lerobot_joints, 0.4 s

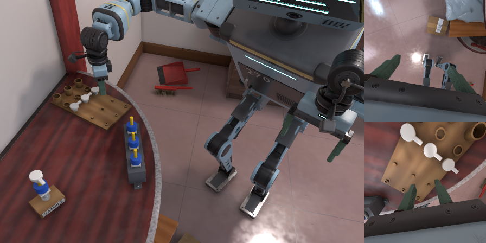R joints 86 88 -57 106 86 -82 48, 436 -521 87, 0 0 -100, -51 -86 0, 43. L joints 151 53 -83 131 116 -99 81, 380 206 297, 0 0 -100, 0 -100 0, 110. Torso joints 209. Base. Camera 961 229 805, -59 -40 -70, -63 77 9
{"right_j1.pos": 86.2, "right_j2.pos": 88.0, "right_j3.pos": -56.7, "right_j4.pos": 105.6, "right_j5.pos": 86.3, "right_j6.pos": -81.7, "right_j7.pos": 48.3, "right_grip.pos": 39, "left_j1.pos": 150.8, "left_j2.pos": 52.9, "left_j3.pos": -83.0, "left_j4.pos": 131.0, "left_j5.pos": 116.5, "left_j6.pos": -99.2, "left_j7.pos": 81.1, "left_grip.pos": 100, "t1.pos": 209.1, "forward.pos": 0.0, "left.pos": 0.0, "turn_left.pos": 0.0}

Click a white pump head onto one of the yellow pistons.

{"right_j1.pos": 81.9, "right_j2.pos": 91.7, "right_j3.pos": -58.8, "right_j4.pos": 97.1, "right_j5.pos": 89.1, "right_j6.pos": -74.5, "right_j7.pos": 19.7, "right_grip.pos": 39, "left_j1.pos": 150.8, "left_j2.pos": 52.8, "left_j3.pos": -83.0, "left_j4.pos": 131.0, "left_j5.pos": 116.5, "left_j6.pos": -99.2, "left_j7.pos": 81.1, "left_grip.pos": 100, "t1.pos": 209.1, "forward.pos": 0.0, "left.pos": -0.1, "turn_left.pos": 0.0}
